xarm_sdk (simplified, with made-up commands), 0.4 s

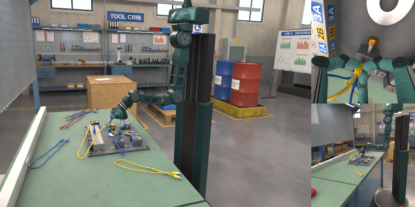R 439 -163 912, 26 9 -96, -69 71 -12, 11, tips 0 -17 136, 8 4 133, -14 8 135. Base. Camera 1268 820 1414, -74 -63 -24, -65 76 2
arm.set_servo_cartesian([438.5, -163.4, 911.9, -172.7, 14.4, -133.9])
arm.set_gripper_position(63)
arm.move_thumb(0.0, -16.7, 135.9)
arm.move_index(7.8, 4.5, 132.9)
arm.move_middle(-13.5, 7.8, 135.4)
base.move(0.0, 0.0, 0.0)

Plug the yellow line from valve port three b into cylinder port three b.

arm.set_servo_cartesian([440.3, -163.0, 915.5, -180.1, 0.7, -134.4])
arm.set_gripper_position(68)
arm.move_thumb(0.0, -17.1, 135.8)
arm.move_index(8.5, 4.8, 132.9)
arm.move_middle(-13.6, 8.3, 135.5)
